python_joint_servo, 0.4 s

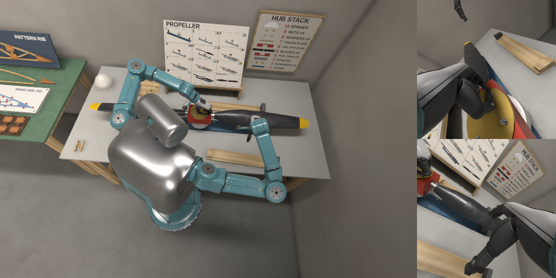R joints 76 69 -38 126 79 -89 35, 451 -289 293, 0 0 -100, 97 26 0, 96, tips 15 -22 118, 21 115 118, 4 117 120. L joints 111 32 -104 113 81 -45 27, 457 16 182, -1 0 -100, -50 87 0, 3, tips 18 -33 107, 18 -59 108, 7 -44 66. Torso joints 278. Base. Camera -155 -367 1199, 42 23 -88, 55 -83 4
right.servo_j([1.320, 1.208, -0.667, 2.201, 1.371, -1.558, 0.617])
right.gripper.move(0.096)
right.move_thumb(0.015, -0.022, 0.118)
right.move_index(0.021, 0.115, 0.118)
right.move_middle(0.004, 0.117, 0.120)
left.servo_j([1.941, 0.561, -1.823, 1.977, 1.414, -0.780, 0.470])
left.gripper.move(0.003)
left.move_thumb(0.018, -0.033, 0.107)
left.move_index(0.018, -0.059, 0.108)
left.move_middle(0.007, -0.044, 0.066)
torso.move(0.278)
base.move(0.000, 0.000, 0.000)

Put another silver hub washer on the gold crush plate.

right.move_thumb(0.015, -0.023, 0.118)
left.servo_j([1.938, 0.558, -1.824, 1.981, 1.403, -0.780, 0.482])
left.gripper.move(0.000)
left.move_thumb(0.018, -0.035, 0.106)
left.move_index(0.018, -0.056, 0.106)
